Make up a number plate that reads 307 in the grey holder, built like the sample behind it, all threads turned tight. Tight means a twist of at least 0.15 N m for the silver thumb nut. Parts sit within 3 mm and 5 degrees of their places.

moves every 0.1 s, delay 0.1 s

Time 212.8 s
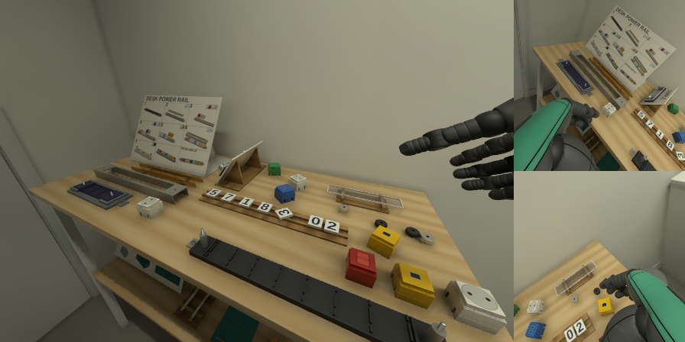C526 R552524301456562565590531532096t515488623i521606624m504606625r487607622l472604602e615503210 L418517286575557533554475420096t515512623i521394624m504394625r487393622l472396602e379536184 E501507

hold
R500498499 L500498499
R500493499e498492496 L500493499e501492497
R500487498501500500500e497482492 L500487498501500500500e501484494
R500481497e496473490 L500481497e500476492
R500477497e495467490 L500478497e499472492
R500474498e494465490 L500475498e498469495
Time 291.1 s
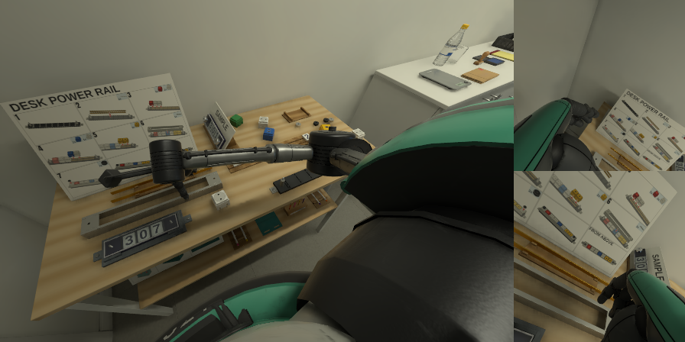C551 R455610329500600500468500595040t515504625i515576625m506544574r490540566l478539559e546575324 L380516258542557571591475466096t515512623i521394624m504394625r487393622l472396602e407523143 E466549

R540495541500505500500t500509500i500496500e543485504
R540495541500504499500t500511500
R540496542500504499500t500511500
R540498541500505500500t500502500i500496500
R540498541500505500500t500505499i501492499m500500498r500500498l501500499
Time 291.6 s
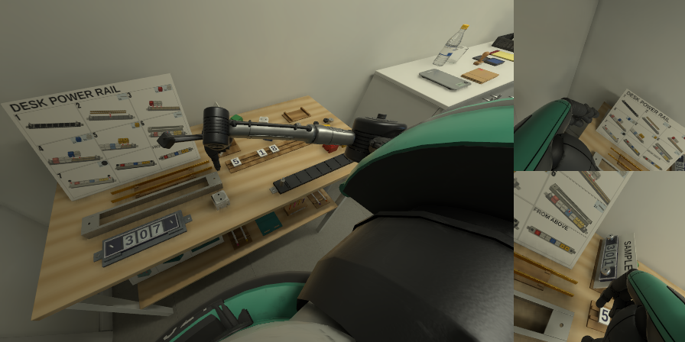C551 R475608350500600500476500597025t515518625i515572625m506544574r490540566l478539559e567567324 L380516258542557571591475466096t515512623i521394624m504394625r487393622l472396602e407523143 E466549

R540499541500505500500t500503500i500501500m500500501r500500501l501500500
R540500542500505500500m500500501r500500501
R540500541500505500500l500500501e526481494
R540501541500505500500e522480495
R540501541501505500500
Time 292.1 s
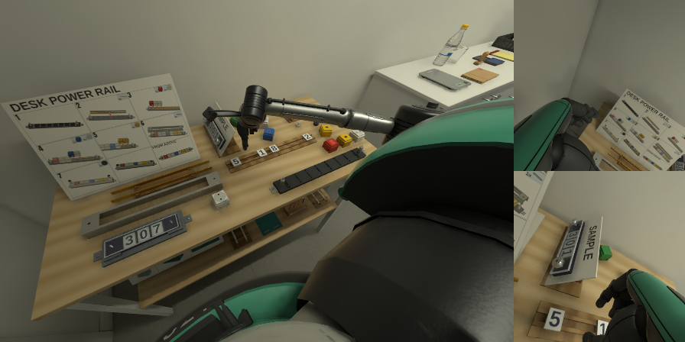C551 R495608371500600499484501599022t515521625i515573625m506544574r490540566l479539560e581558321 L380516258542557571591475466096t515512623i521394624m504394625r487393622l472396602e407523143 E466549

R540502541501505500500
R540503541500505499500
R540504541500505499500
R539505541500505500500
R540506541501505500500
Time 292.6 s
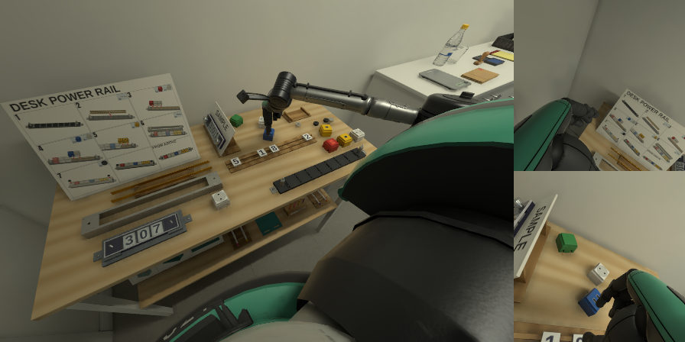C551 R515610392500600499493501600022t515521625i515573625m506544574r490540566l479539560e587553319 L380516258542557571591475466096t515512623i521394624m504394625r487393622l472396602e407523143 E466549

R539507541501505500500
R539508540501505500500
R539510539500505500500
R539512539500505500500
R538515539501505499500
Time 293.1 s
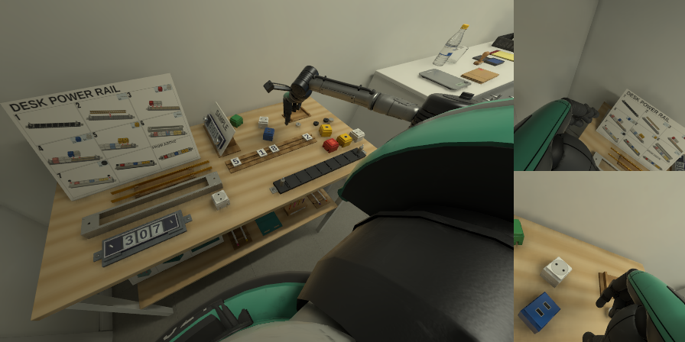C551 R535615413500600499501501600022t515521625i515573625m506544574r490540566l479539560e585555320 L380516258542557571591475466096t515512623i521394624m504394625r487393622l472396602e407523143 E466549

R535520537501504499500
R531524533501504500500
R522526523501504500500
R513524514501503499500e483507506
R505515505
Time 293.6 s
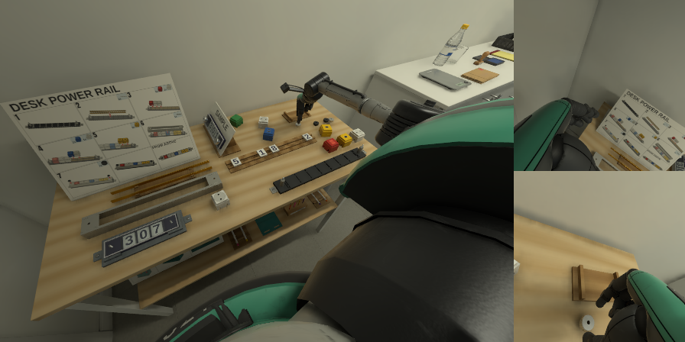C551 R549626427500600499508501600022t515521625i515573625m506544574r490540566l479539560e575560324 L380516258542557571591475466096t515512623i521394624m504394625r487393622l472396602e407523143 E466549

R501505502
hold
hold
hold
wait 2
R499500500
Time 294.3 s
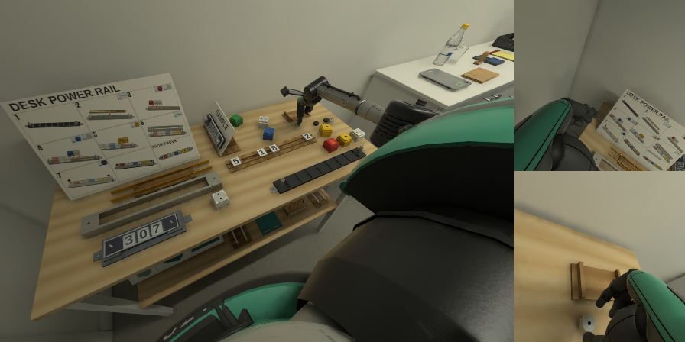C551 R549627427500600500508500600022t515521625i515573625m506544574r490540566l479539560e574560324 L380516258542557571591475466096t515512623i521394624m504394625r487393622l472396602e407523143 E466549

hold
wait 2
R500501499
R501503499
R502505499500500501500
R503505499
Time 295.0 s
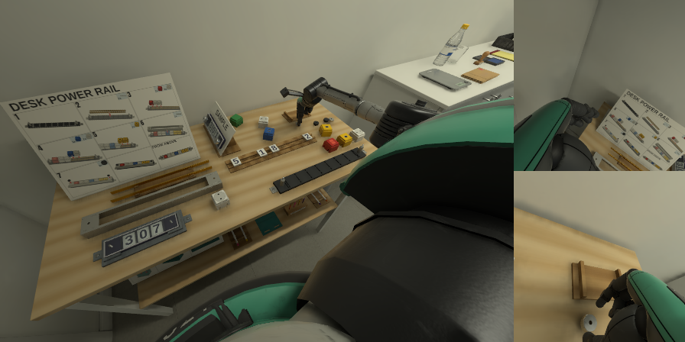C551 R549628427500600500508500600022t515521625i515573625m506544574r490540566l479539560e574561324 L380516258542557571591475466096t515512623i521394624m504394625r487393622l472396602e407523143 E466549

R502505500
R501505500500501500500
R500506500
R500506500
R500506500
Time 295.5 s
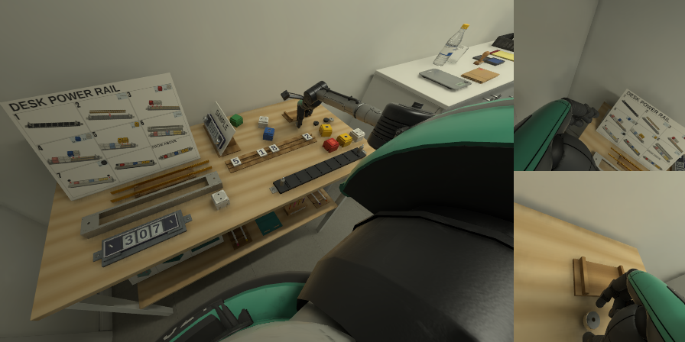C551 R550631427500600500509500600022t515521625i515573625m506544574r490540566l479539560e573562324 L380516258542557571591475466096t515512623i521394624m504394625r487393622l472396602e407523143 E466549

R500505500
R500504500
R500503500
R500502500
R500502500
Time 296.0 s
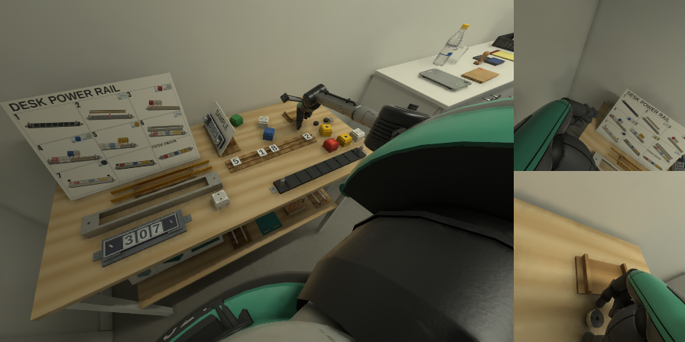C551 R550633427500600500509500600022t515521625i515573625m506544574r490540566l479539560e572563324 L380516258542557571591475466096t515512623i521394624m504394625r487393622l472396602e407523143 E466549

R500503500
R500500500
hold
hold
hold
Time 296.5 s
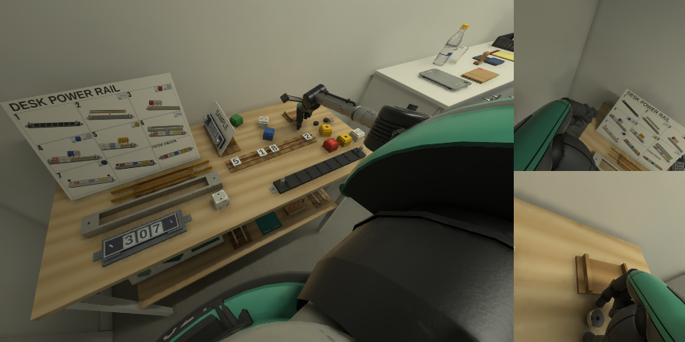C551 R550633427500600500509500600022t515521625i515573625m506544574r490540566l479539560e572563324 L380516258542557571591475466096t515512623i521394624m504394625r487393622l472396602e407523144 E466549

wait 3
R501499500
R502497500500499500500
R502498500
R501500500
R500503500
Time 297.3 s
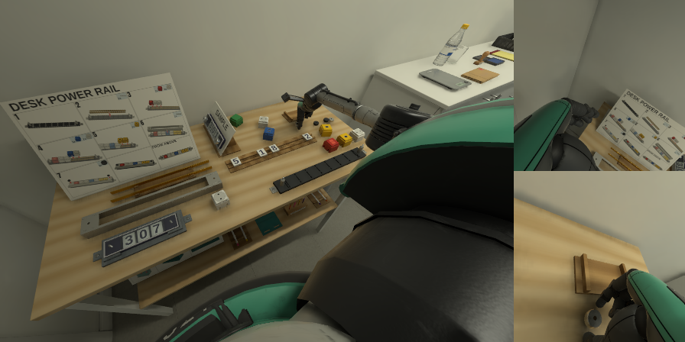C551 R551633427500600500508500600022t515521625i515573625m506544574r490540566l479539560e572563324 L380516258542557571591475466096t515512623i521394624m504394625r487393622l472396602e407523143 E466549

hold
R500502500
R500500500
hold
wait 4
R500499500500500499500t500506500i500496500
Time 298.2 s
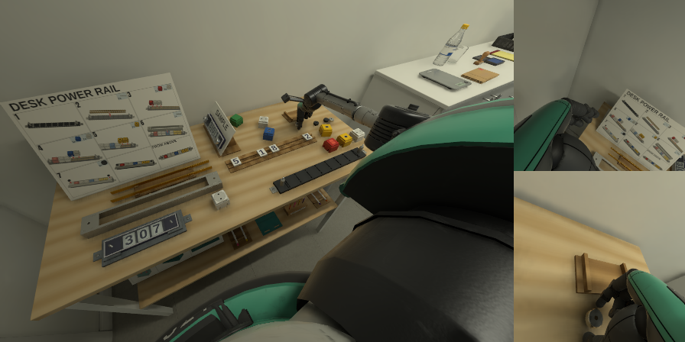C551 R551633427500600500508500600022t515521625i515573625m506544574r490540566l479539560e572563324 L380516258542557571591475466096t515512623i521394624m504394625r487393622l472396602e407523143 E466549

Ri500495500
Rt500506500i500495500
Rt500505500i500495500
Rt500505500i500495500
Rt500505500i500495500
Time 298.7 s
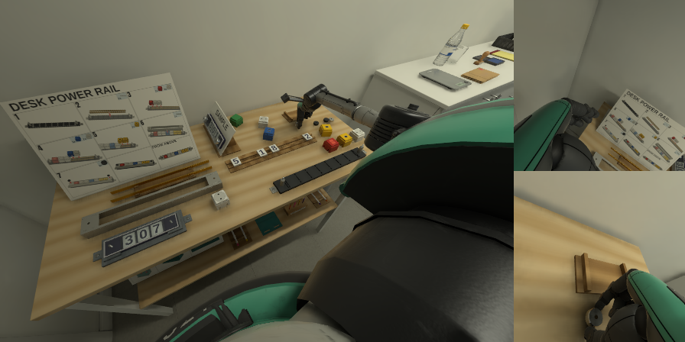C551 R551633427501600500508500600011t515529625i515566626m506544574r490540566l479539560e572563324 L380516258542557571591475466096t515512623i521394624m504394625r487393622l472396602e407523143 E466549

Rt500502499i500497499
Rt500506498i501493498m500500498r500500498l500500499
Rt501510497i502490497m500500497r500500497l501500497
R500498500t501512497i502489497m500500497
R499488499t501512497i501489497m500500497r500500497l501501497
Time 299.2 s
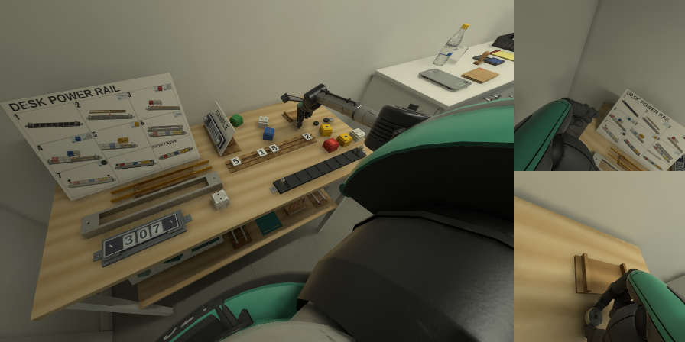C551 R551633427501600500508500600009t515530624i516565625m507544572r490540564l479539558e572563324 L380516258542557571591475466096t515512623i521394624m504394625r487393622l472396602e407523143 E466549

R497476497500499500500m500500497r500500497
R487468488500497500500m500500497l500500498
R476466477500494500500m500500497r500500497l500500498
R467471468500492500500
R462477463499492501500m500500497r500501497l500501498
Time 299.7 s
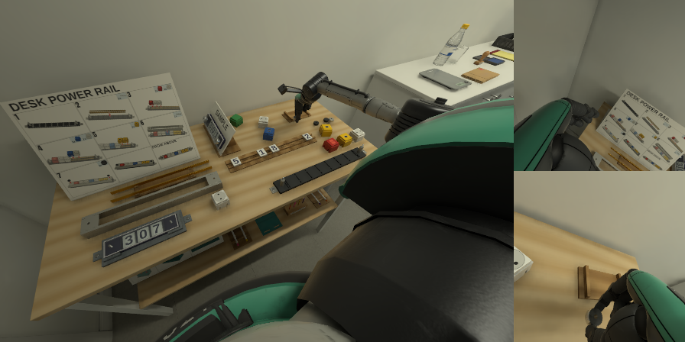C551 R542619419501600501501499600009t515530624i515564625m507544567r490540560l479540554e582557321 L380516258542557571591475466096t515512623i521394624m504394625r487393622l472396602e407523143 E466549

R459484461499492501500
R457487460499492501500m500500497r500501498l500501498
R457490459499491500500
R457491460499491500500
R457493459499492500500m500501499r500501499l500501499e500497501
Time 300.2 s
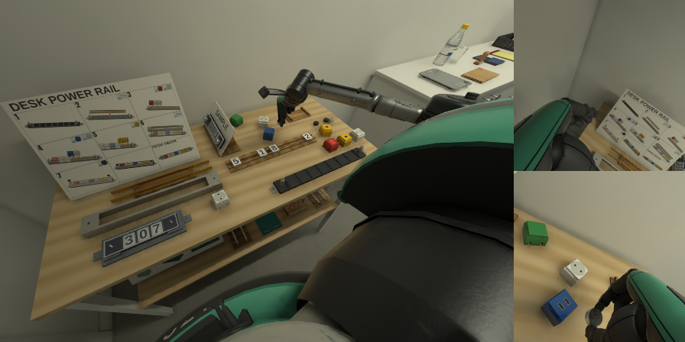C551 R521612399501600501487499599009t515530624i515564625m507544564r490541557l478541552e588554318 L380516258542557571591475466096t515512623i521394624m504394625r487393622l472396602e407523143 E466549

R457494459499492501500e497500502
R457494459499492501500
R457495459499492500500r500501499
R457496459499492500500
R457496460499492500500
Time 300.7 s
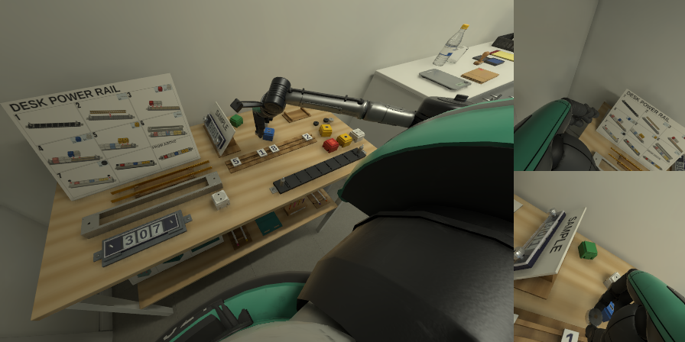C551 R500610378501600500473500596009t515530624i515564625m507545563r490542556l478542551e584556320 L380516258542557571591475466096t515512623i521394624m504394625r487393622l472396602e407523143 E466549

R458497460499491500500
R458498460500491500500
R457499459500492501500e476514508
R457499459499492501500
R457499459499492500500
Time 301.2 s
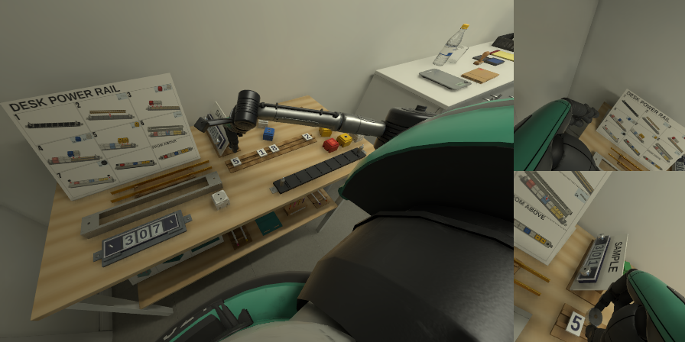C551 R478609358500600500459500591009t515530624i515564625m507545563r490543556l478542551e573564323 L380516258542557571591475466096t515512623i521394624m504394625r487393622l472396602e407523143 E466549

R458499459500492500500
R458501459500492500500
R458501460500492500500e462514503
R457502459500492500500e460512502
R458502459500492500500
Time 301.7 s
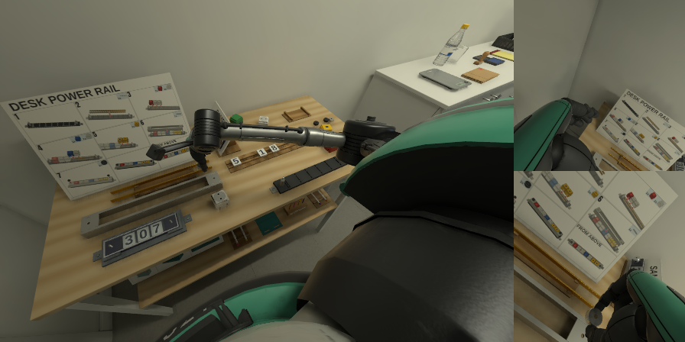C551 R459609339501600500448500585009t515530624i515564625m507545563r490543556l478542551e558571325 L380515258542557571591475466096t515512623i521394624m504394625r487393622l472396602e407523144 E466549

R458503459500492500500
R458503459500492501500
R458504459500492501500
R458505459500492501500e457506490
R458506459500491500500
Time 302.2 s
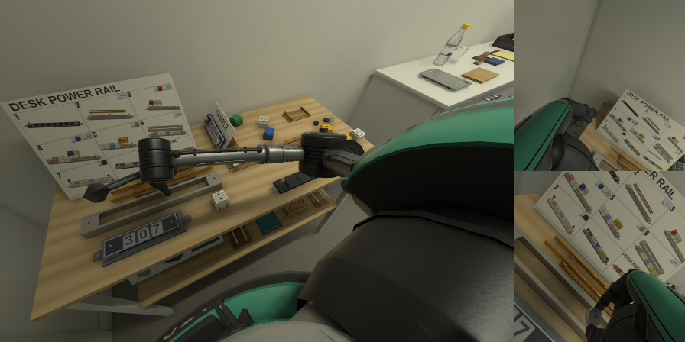C551 R435612316501600500436500576009t515530624i515564625m507545563r490543556l478542551e532577321 L380516258542557571591475466096t515512623i521394624m504394625r487393622l472396602e407523143 E466549

R458507460500492500500
R459510460500492500500
R460511460500492501500
R461515461500492501500e465501479
R464519464500492501500
